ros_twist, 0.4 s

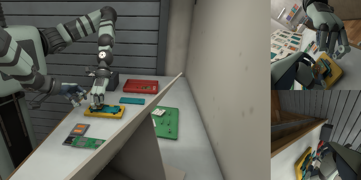R 334 86 44, 74 21 -64, -28 96 -1, 28, tips 13 11 90, 13 67 92, 5 37 62, -8 34 55. L 383 108 27, 0 0 -100, -29 96 0, 24, tips 13 -14 91, 14 -64 92, 5 -38 53, -9 -35 47. Base. Camera 773 -390 376, -37 83 -41, 91 41 1

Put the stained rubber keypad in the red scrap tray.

right_twist: {linear: {x: 0.000, y: 0.000, z: 0.000}, angular: {x: 0.00, y: 0.00, z: 0.00}}
right_gripper: {position: 0.028}
right_thumb: {thumb_x: 0.000, thumb_y: 0.000, thumb_z: 0.000}
right_index: {index_x: 0.000, index_y: 0.000, index_z: 0.000}
right_middle: {middle_x: 0.000, middle_y: 0.000, middle_z: 0.000}
right_ring: {ring_x: 0.000, ring_y: 0.000, ring_z: 0.000}
left_twist: {linear: {x: 0.019, y: 0.055, z: 0.028}, angular: {x: 0.00, y: 0.01, z: 0.04}}
left_gripper: {position: 0.008}
left_thumb: {thumb_x: 0.000, thumb_y: 0.002, thumb_z: 0.003}
left_index: {index_x: 0.000, index_y: -0.003, index_z: 0.001}
left_middle: {middle_x: 0.000, middle_y: 0.000, middle_z: 0.000}
left_ring: {ring_x: 0.000, ring_y: -0.002, ring_z: 0.000}
cmd_vel: {linear: {x: 0.000, y: 0.000}, angular: {z: 0.000}}
